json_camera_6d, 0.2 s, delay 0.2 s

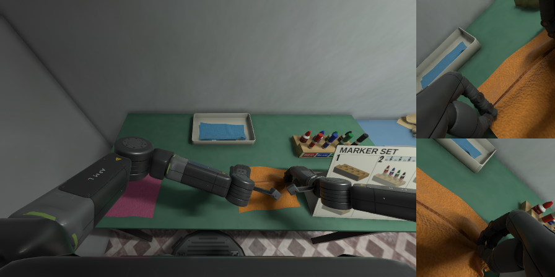R 332 186 654, 0 62 79, -1 -79 62, 0, tips 19 49 121, 24 60 125, 6 53 123, -10 43 56, -22 42 51. L 140 183 657, 7 62 79, -24 77 -59, 0, tips 14 -41 121, 24 -43 123, 6 -54 123, -10 -43 56, -22 -42 51. Base. Head 0 52. Camera 678, 0 -62 -79
{"right": {"position": [0.332, 0.186, 0.654], "rotation": [-1.000, 0.006, 0.000, -0.005, -0.786, 0.619], "gripper": 0.000, "thumb": [0.019, 0.049, 0.121], "index": [0.024, 0.060, 0.125], "middle": [0.006, 0.053, 0.123], "ring": [-0.010, 0.043, 0.056], "little": [-0.022, 0.042, 0.051]}, "left": {"position": [0.140, 0.183, 0.657], "rotation": [0.968, 0.149, -0.201, -0.241, 0.774, -0.586], "gripper": 0.000, "thumb": [0.014, -0.041, 0.121], "index": [0.024, -0.043, 0.123], "middle": [0.006, -0.054, 0.123], "ring": [-0.010, -0.043, 0.056], "little": [-0.022, -0.042, 0.051]}, "base": [0.000, 0.000, 0.000], "head": [0.001, 0.907]}

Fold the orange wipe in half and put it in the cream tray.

{"right": {"position": [0.332, 0.183, 0.650], "rotation": [-1.000, 0.007, 0.000, -0.005, -0.786, 0.618], "gripper": 0.000, "thumb": [0.018, 0.064, 0.114], "index": [0.021, 0.047, 0.121], "middle": [0.006, 0.047, 0.120], "ring": [-0.010, 0.043, 0.056], "little": [-0.022, 0.042, 0.051]}, "left": {"position": [0.140, 0.180, 0.653], "rotation": [0.968, 0.150, -0.201, -0.242, 0.773, -0.586], "gripper": 0.000, "thumb": [0.017, -0.056, 0.115], "index": [0.019, -0.035, 0.119], "middle": [0.005, -0.047, 0.120], "ring": [-0.010, -0.042, 0.056], "little": [-0.021, -0.041, 0.051]}, "base": [0.000, 0.000, 0.000], "head": [0.001, 0.907]}
